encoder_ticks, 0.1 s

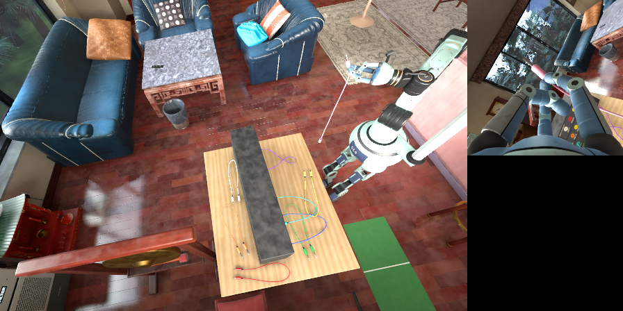R joints -21 -41 131 -98 69 -83, 309 -137 637, 68 -73 6, 3 -5 -100, 13, tips 0 28 99, 6 4 146, -7 4 146. Torso joints 304. Base. Camera 1012 420 1254, -11 -50 -86, -93 37 -9
1806,1581,3542,937,2833,1101,13,0,28,99,6,4,146,-7,4,146,304,0,0,2048

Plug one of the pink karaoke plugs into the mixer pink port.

1809,1579,3542,937,2830,1100,18,0,28,100,-11,2,136,11,2,136,304,9,20,2025
